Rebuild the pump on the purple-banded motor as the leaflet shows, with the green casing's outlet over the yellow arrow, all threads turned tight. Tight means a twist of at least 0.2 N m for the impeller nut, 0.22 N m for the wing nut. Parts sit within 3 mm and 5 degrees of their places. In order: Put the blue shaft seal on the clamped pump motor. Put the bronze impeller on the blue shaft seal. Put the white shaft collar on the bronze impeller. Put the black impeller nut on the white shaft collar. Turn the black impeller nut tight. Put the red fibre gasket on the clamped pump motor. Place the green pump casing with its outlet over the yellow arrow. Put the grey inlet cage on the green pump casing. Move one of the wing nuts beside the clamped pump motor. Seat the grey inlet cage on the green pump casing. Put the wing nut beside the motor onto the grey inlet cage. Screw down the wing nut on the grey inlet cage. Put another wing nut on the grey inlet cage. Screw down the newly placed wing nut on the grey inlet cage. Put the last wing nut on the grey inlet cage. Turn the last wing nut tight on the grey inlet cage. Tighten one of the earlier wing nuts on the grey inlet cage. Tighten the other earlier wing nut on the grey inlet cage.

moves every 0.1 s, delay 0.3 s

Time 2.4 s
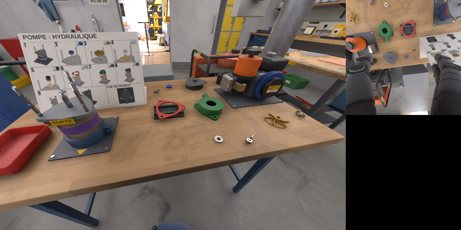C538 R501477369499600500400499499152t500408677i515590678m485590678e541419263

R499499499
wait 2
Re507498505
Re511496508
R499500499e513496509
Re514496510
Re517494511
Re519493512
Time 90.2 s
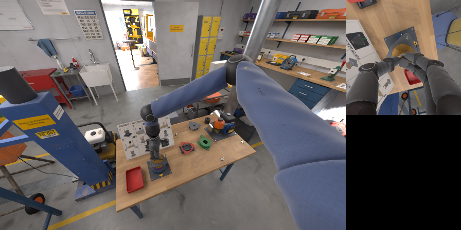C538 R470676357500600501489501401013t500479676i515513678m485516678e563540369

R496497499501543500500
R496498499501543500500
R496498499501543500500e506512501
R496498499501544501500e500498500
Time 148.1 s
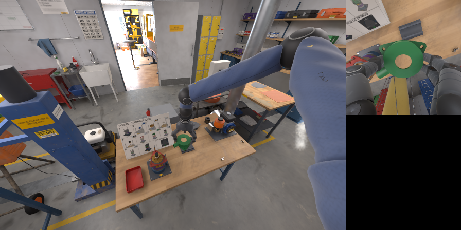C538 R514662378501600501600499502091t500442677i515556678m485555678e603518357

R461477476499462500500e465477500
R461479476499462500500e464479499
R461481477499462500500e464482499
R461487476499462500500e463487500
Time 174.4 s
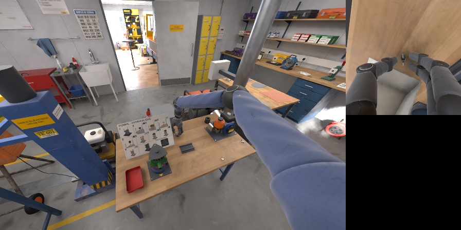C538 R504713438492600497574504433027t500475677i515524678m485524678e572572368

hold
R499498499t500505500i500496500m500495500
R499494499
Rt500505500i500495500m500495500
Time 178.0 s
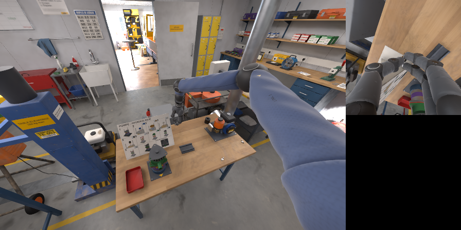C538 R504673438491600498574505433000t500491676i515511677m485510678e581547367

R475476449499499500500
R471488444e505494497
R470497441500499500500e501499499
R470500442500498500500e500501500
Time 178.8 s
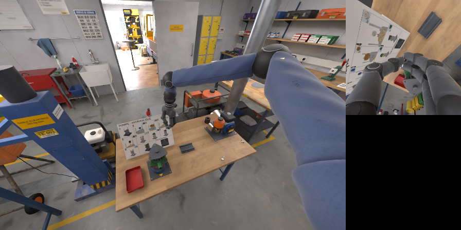C538 R486651400491600499576506435000t500491676i515511677m485510678e589530364

R470501442500499501500
R470501442500498501500
R470503441
R472505444500499500500e471507506
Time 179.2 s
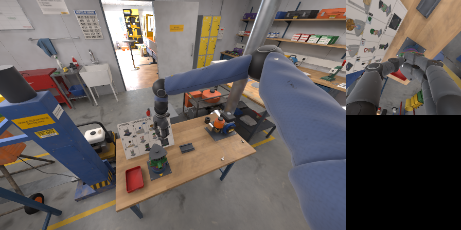C538 R474652375490599499577507436000t500491676i515511677m485510678e584531365

R475509451500499500500e471508505
R479513459e476512505
R487515473499499500500
R494513487
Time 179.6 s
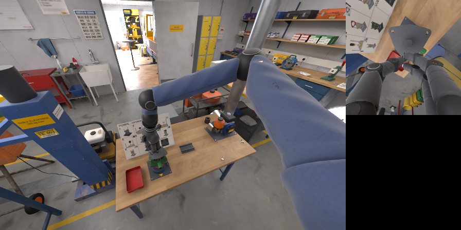C538 R462654350489599500578508438000t500491676i515511677m485510678e572534368

R498508495
R499502498
hold
hold
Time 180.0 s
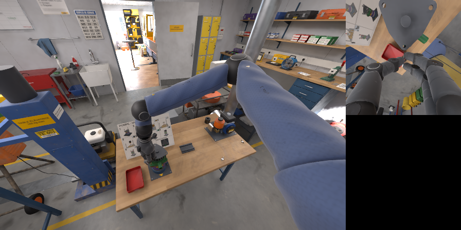C538 R458661341489599499578508438000t500491676i515511677m485510678e563539369

hold
hold
hold
R499490499
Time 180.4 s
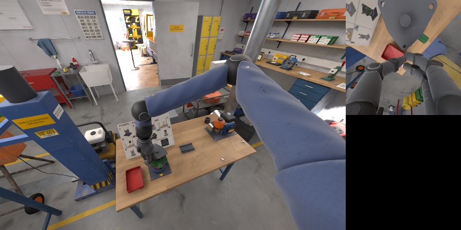C538 R457661341489599499578508438000t500491676i515511677m485510678e563539369

R501479500
R508471503
R518470508
R533480515
R547492522e556493490
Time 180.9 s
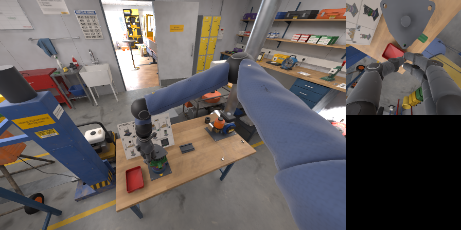C538 R458657341489599499578508438000t500491676i515511677m485510678e564537369

R553498525e559496487
R554499525e559499485
R552501525e556500483
R550505524
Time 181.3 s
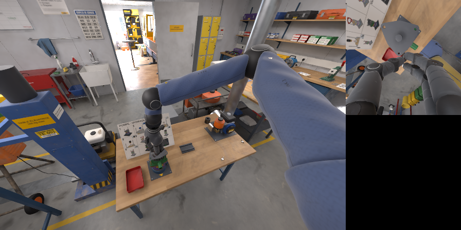C538 R472648348489599499578508438000t500491676i515511677m485510678e581530366

R548513522
R544523520499500499500
R535535516
R524543512e517527496
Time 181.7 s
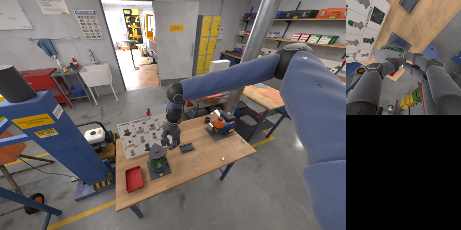C538 R494649359489599499578508438000t500491676i515511677m485510678e605529359

R514549506e508531500
R506550502e503534502
R501552500e499537503
R499551499e495536504
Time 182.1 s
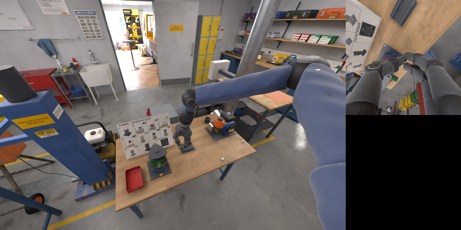C538 R510664367489599497578507438000t500491676i515511677m485510678e617539355

R499551498501500500500e494536503
R498550498e494534502
R499547498e496535500
R499538499i500488495e498528499
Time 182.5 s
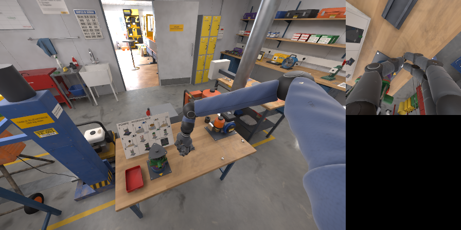C538 R513686368490599497578506438000t500491676i515511677m485510678e616553357

R499527499e498520499
R499517499e499513499
R498510499e501508499
R498506498
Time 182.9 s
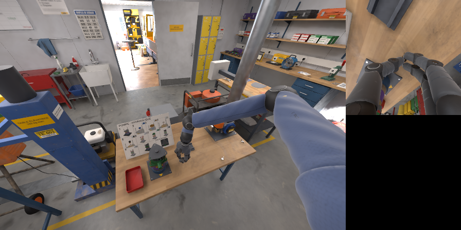C538 R513707368490599497579506439000t500491676i515511677m485510678e613568357

R499502499
R499500499
hold
hold
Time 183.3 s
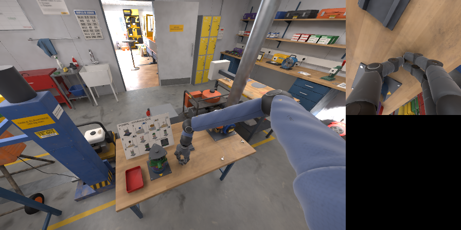C538 R512713368490599498579507438000t500491676i515511677m485510678e612572357

Rt500506498i500494498m500494498
Rt500499500i500499500m500499500
Rt500498500i500501500m500501500
Rt500497500i500503500m500503500
Rt500497500i500504500m500504500
Rt500491500i500509500m500508500
Rt500481500i500515500m500515500
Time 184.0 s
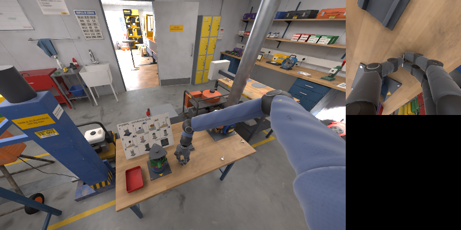C538 R512713368490599498579507438000t500489676i515512678m485511678e612572357

Rt500482500i500511500
Rt500491500
Rt500499500
hold
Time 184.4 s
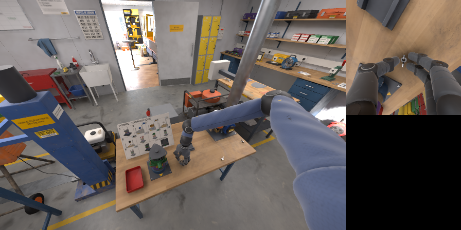C538 R512714368490599498579507438025t500475676i515524678m485522678e612572357

hold
R500489499
R500479499
R499471499
R499465499
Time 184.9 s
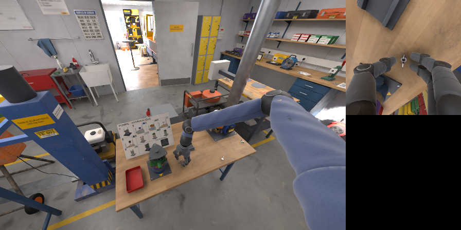C538 R512713368490599498579507438034t500471676i515527678m485527678e612572357

R499453500e506469499
R498443499e508461498
R497438498e506458497
R493437498500499499500
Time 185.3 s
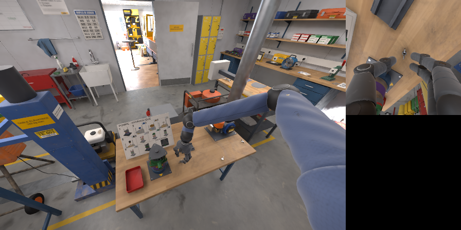C538 R513700368489599498578507438034t500471676i515527678m485527678e615565357

R483439497500496498500
R472445495500494498500
R459454492500493497500
R449462490501491496500e447471517
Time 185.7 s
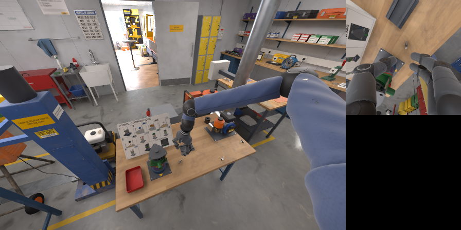C538 R511673368490599499579508439034t500471676i515527678m485527678e617547356

R442472489501490496500e436476518
R441480489501489496500e434481515
R446489489501490496500
R455496490500492497500
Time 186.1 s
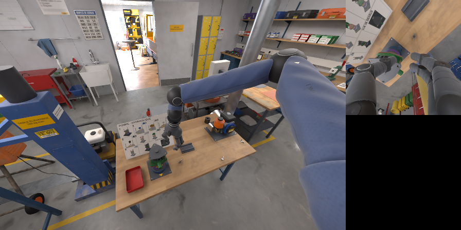C538 R492655364494600500586505449034t500471676i515527678m485527678e601533361

R471505493500495498500
R486510496500497499500
R496507498
R499502498
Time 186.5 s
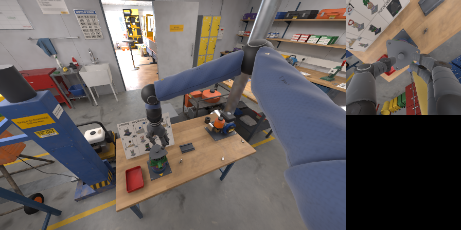C538 R472651360500600500592500462034t500471676i515527678m485527678e574527366

hold
R498499499
hold
hold
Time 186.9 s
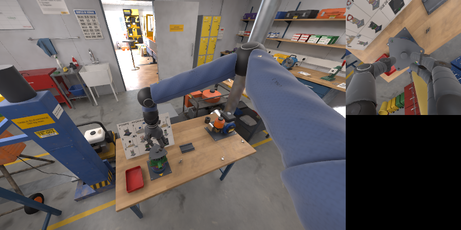C538 R470654359500600499593500463034t500471676i515527678m485527678e569529367

hold
hold
hold
R499507498
R499515498
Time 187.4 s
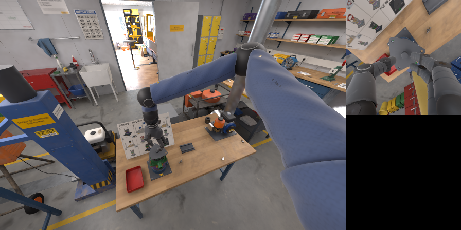C538 R470654359500600500593500463034t500471676i515527678m485527678e569529367

R499517498
R499514499
R499512499
R500510499
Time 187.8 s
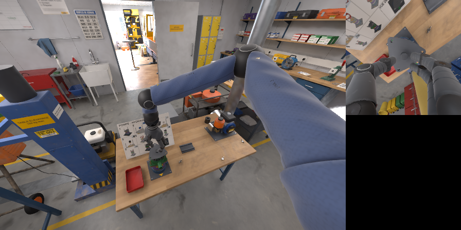C538 R470657359500600499593500463034t500471676i515527678m485527678e568531368

R500506498
R499502498
hold
hold
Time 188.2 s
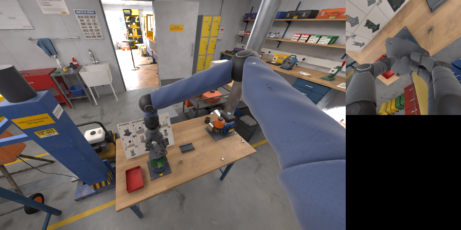C538 R470663359500600499593500463034t500471676i515527678m485527678e568536368

Rt500503500i500497500m500496500
Rt500504500i500496500m500495500
Rt500504500
Rt500504500i500496500m500495500
Rt500504500i500496500m500495500
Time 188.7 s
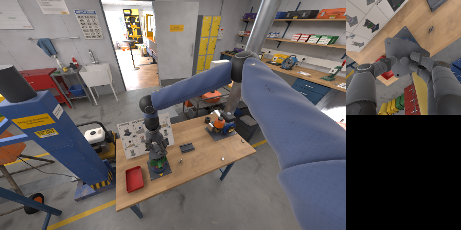C538 R470664359500600500593500463031t500472676i515526678m485526678e568536368

Rt500504500i500496500m500495500
Rt500504500i500496500m500495500
Rt500504500i500496500m500495500
Rt500504500i500496500m500495500
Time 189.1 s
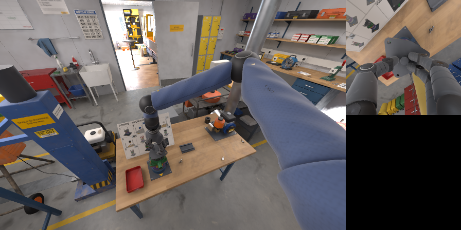C538 R470664359500600500593500463020t500478676i515521678m485520678e568536368

Rt500499500i500496500m500500499
Rt500502499i500499500m500497499
Rt500508497i500495498m500493497
Rt500511496i500494497m500492497
hold
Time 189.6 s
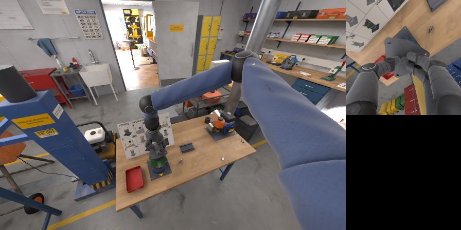C538 R470664359500600500593500463014t500480677i515517678m485516678e568536368

Ri500494498m500493498
R499497499
R499496499
R499495499
R499495499
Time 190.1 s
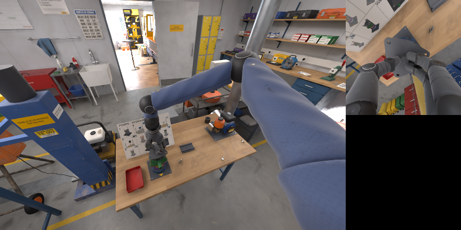C538 R470664359500600500593500463012t500482676i515517677m485515678e568536368

hold
hold
Rt500511496i500492497m500492497
Rt500512496i500491497m500491497
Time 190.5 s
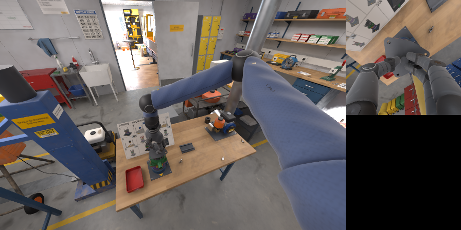C538 R470662359500600500593500463012t500482676i515517678m485515678e568535368

Rt500513495i500490496m500490496
hold
Rt500513495i500489496m500489496
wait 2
R497500496500501500500
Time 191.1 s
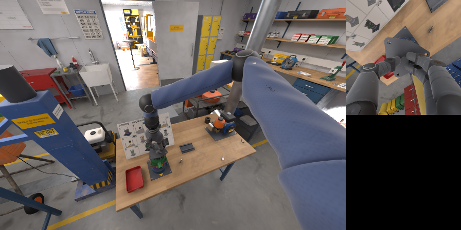C538 R470662359500600500593500463011t500482676i515516677m485515678e568535368

R496502494499501500500
R496504495499501500500
R498504497
R499504498
R499504499
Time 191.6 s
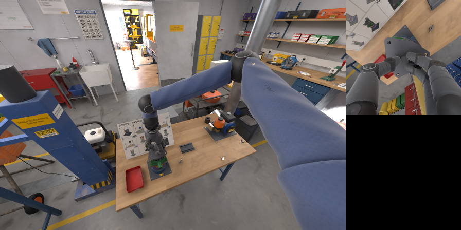C538 R469663358500600499593499462011t500482676i515516677m485514678e567536368

R499502499
hold
hold
R499501499
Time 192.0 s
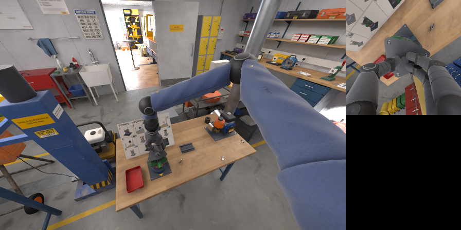C538 R469666358500600498592499462011t500482676i515516677m485514678e567538369

R499503499
R499504499
R499503499
hold
hold
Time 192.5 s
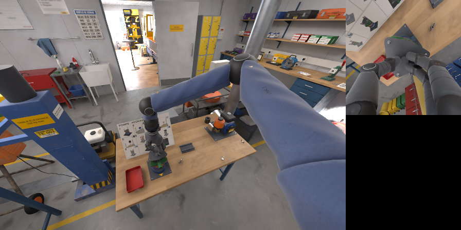C538 R469667358500600498592499462011t500482676i515516677m485514678e567539369

Rt500507497i500495498m500495498
R499499499t500499500i500499500m500499500
Rt500498500i500501500m500501500
Rt500498500i500503500m500503500
Rt500497500i500504500m500504500
Rt500492500i500509500m500511500
Rt500488500i500509500m500512500
